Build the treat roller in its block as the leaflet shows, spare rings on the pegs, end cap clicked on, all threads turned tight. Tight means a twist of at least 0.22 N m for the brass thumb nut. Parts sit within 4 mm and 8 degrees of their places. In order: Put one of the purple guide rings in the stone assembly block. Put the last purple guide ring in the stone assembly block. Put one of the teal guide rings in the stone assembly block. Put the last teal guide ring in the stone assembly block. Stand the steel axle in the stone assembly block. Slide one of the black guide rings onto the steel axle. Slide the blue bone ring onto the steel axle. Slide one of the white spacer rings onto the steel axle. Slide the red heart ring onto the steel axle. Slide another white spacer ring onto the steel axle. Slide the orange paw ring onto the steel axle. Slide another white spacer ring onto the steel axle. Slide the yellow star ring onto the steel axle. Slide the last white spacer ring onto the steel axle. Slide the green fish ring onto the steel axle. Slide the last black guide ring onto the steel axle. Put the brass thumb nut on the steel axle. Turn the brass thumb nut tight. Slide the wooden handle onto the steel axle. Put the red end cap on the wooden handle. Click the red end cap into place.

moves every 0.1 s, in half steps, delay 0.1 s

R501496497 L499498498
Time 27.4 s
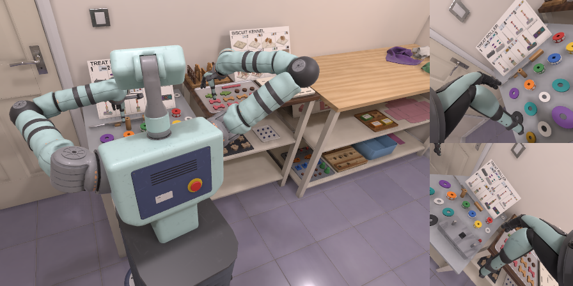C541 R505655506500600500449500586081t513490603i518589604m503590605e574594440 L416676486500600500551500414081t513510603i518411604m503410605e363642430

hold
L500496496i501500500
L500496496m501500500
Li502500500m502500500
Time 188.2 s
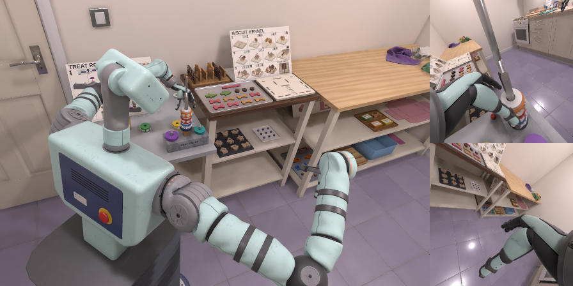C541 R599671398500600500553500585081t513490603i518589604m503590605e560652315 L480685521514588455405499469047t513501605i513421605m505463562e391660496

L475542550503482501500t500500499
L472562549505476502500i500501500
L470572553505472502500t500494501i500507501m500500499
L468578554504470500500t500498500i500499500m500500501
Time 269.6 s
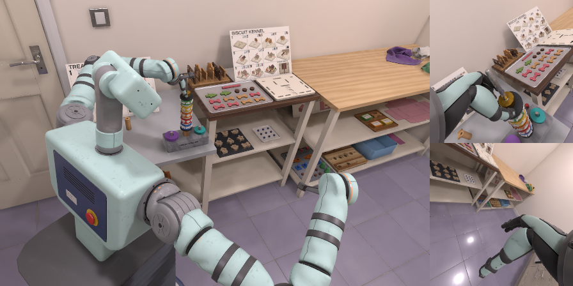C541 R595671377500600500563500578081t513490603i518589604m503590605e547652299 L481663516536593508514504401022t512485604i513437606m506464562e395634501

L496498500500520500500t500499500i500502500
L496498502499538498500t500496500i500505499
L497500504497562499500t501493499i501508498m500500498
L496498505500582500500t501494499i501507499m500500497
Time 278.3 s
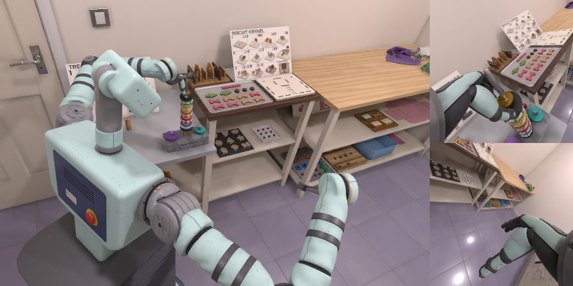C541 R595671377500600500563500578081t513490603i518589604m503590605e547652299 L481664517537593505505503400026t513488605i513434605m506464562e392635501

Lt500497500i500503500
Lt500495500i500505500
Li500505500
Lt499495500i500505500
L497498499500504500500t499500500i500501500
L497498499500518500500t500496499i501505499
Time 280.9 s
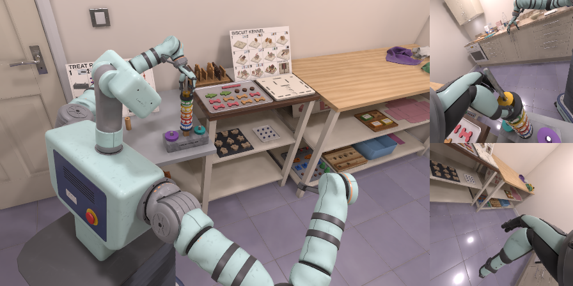C541 R596671377500600500563500578081t513490603i518589604m503590605e547652299 L482664517491593464405503531016t513481604i513441605m506463553e408646501

L491496500500422500500t501501500
L490498499500412500500t501501500i500498500
L492498498500410500500t501502500i500498500
L494498497499412498500t501505500i500495500m500500501e443476492
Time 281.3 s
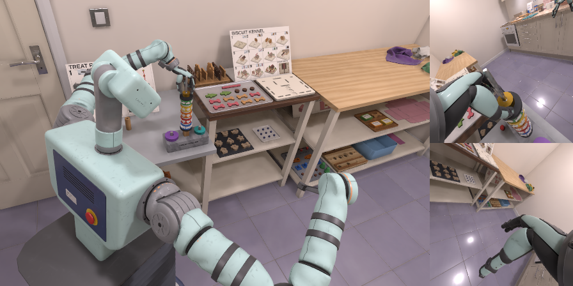C541 R595670377500600500563500578081t513490603i518589604m503590605e547652299 L481664517511593465403502476020t513483604i513439606m506463553e390647501

L495496496499414498500t500505500i500495500m500501505
L495496496500412500500m500501506
L495496496500412500500m500501506
L496498493500412500500m499500505
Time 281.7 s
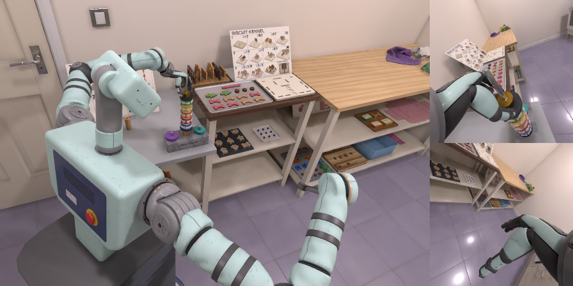C541 R595670377500600500563500578081t513490603i518589604m503590605e547652299 L481664517530593479438502421026t513487604i513434606m506464557e381640499

L497496495500414500500
L498494496502428499500
L499494498502448499500
L499496498500472500500
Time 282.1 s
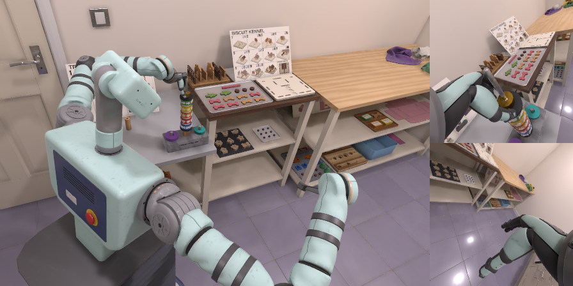C541 R595671377500600500563500578081t513490603i518589604m503590605e547652299 L481664516537593501495503400027t513488604i513434606m505464562e389634500

hold
hold
L496498500
Lt500497500i500503500
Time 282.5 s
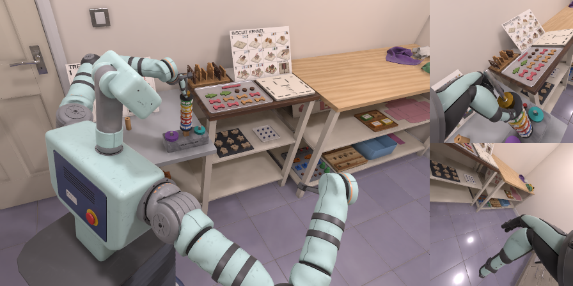C541 R595671377500600500563500578081t513490603i518589604m503590605e547652299 L481664516537593505507503400027t513488604i513434606m505464562e393632500

Lt500495500i500505500
Lt500495500
L497498499500502500500t500496500i500505500
L497498499500504500500t500496500i500504500
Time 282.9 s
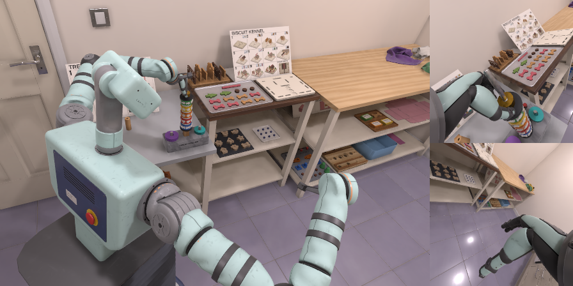C541 R595671377500600500563500578081t513490603i518589604m503590605e547652299 L481664516537593505507503400021t513484604i513438606m505464562e393632500

L497498499500518500500t500498500i500504499
L496498500498538501500t500494499i500507498m500500499
L496498502498560501500t500491498i500511497m501500497
L497496504499578498500t500491498i501510498
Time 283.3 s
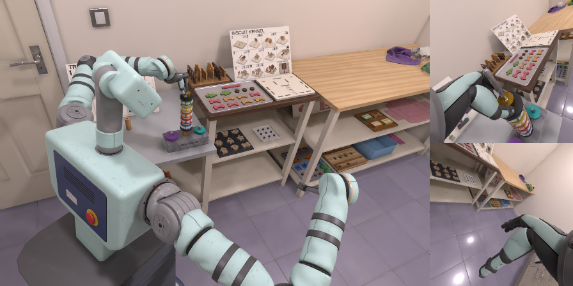C541 R595671377500600500563500578081t513490603i518589604m503590605e547652299 L481664516536593497486502401017t513481604i513441605m505464562e389634500

L497496504499588498500t500490498i501510498m500500497
L497496504501590497500m500500497
L502496504501588497500
L502496504499588498500m500500497
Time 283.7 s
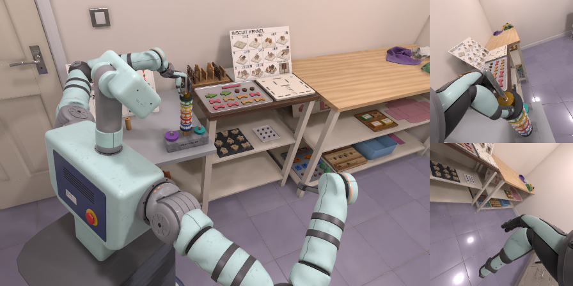C541 R595670377500600500563500578081t513490603i518589604m503590605e547652299 L481664517527593476429502430016t513481604i513441605m505464558e380640499

L503496501500588500500
L502496499502588499500
L502496499500590500500i502510498m500500498
L503496496500588500500
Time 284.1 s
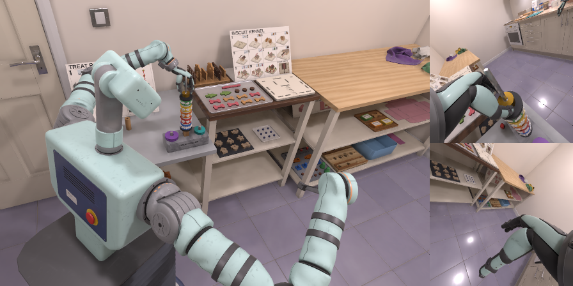C541 R595670378500600500563500578081t513490603i518589604m503590605e547652299 L481664517506593464401502489016t513481604i512441605m505464555e390646501

L503496496502570499500
L500496496502550499500t499490498m500499499
L498496496500528500500
L496496497
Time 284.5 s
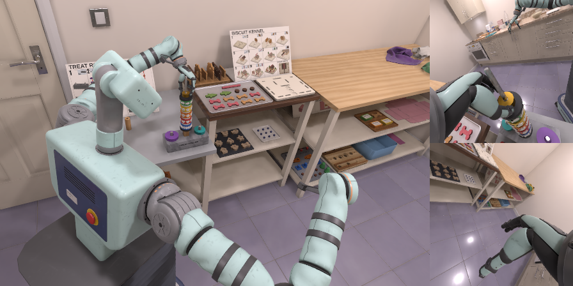C541 R596671378500600500563500578081t513490603i518589604m503590605e547652299 L482664517490593465406503535016t513481604i513442605m505463554e408646501

hold
hold
L496496500500480500500t500493499i501508499m500500499
L495496498500458500500t500498500i500503500m500500499
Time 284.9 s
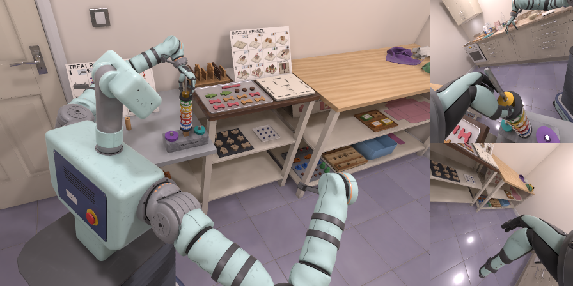C541 R595671377500600500563500578081t513490603i518589604m503590605e547652299 L482664517490593464406503535016t513481604i513441605m505463553e410645501

L492498498500438500500t501501500i500499500m500500501
L491498500500420500500t501501500m500500501
L491498500502412499500t501502500i500498500
L492498498502410499500t501502500i500498500
